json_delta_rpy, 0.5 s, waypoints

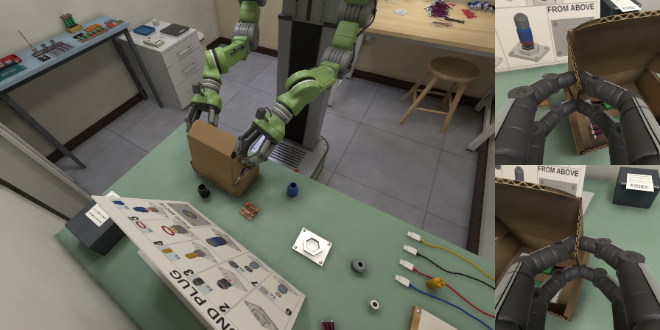R 613 -42 126, 83 25 -50, 29 -96 0, 0, tips 19 -5 146, 18 8 145, -18 7 144, -18 -3 144. L 616 132 125, 83 -26 -50, -30 -95 0, 0, tips 19 4 146, 18 -9 145, -18 -5 146, -18 4 145. Base. Camera 919 396 626, -46 -39 -80, -55 83 -8

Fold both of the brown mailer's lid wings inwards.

{"right": {"position": {"x": -23.6, "y": 2.7, "z": -30.7}, "rotation": {"roll": 3.3, "pitch": -11.0, "yaw": 0.4}, "thumb": {"thumb_x": -0.5, "thumb_y": 21.8, "thumb_z": -13.7}, "index": {"index_x": 0.0, "index_y": -32.6, "index_z": -20.8}, "middle": {"middle_x": 0.0, "middle_y": -28.6, "middle_z": -18.2}, "ring": {"ring_x": 0.0, "ring_y": 27.4, "ring_z": -18.6}}, "left": {"position": {"x": -24.6, "y": -2.8, "z": -30.9}, "rotation": {"roll": -3.5, "pitch": -11.0, "yaw": -0.3}, "thumb": {"thumb_x": -0.8, "thumb_y": -22.2, "thumb_z": -14.4}, "index": {"index_x": 0.0, "index_y": 30.7, "index_z": -18.2}, "middle": {"middle_x": 0.0, "middle_y": 30.9, "middle_z": -21.4}, "ring": {"ring_x": 0.0, "ring_y": -28.8, "ring_z": -19.3}}, "base": {"forward": 0.1, "left": -0.1, "turn_left": 0.0}}
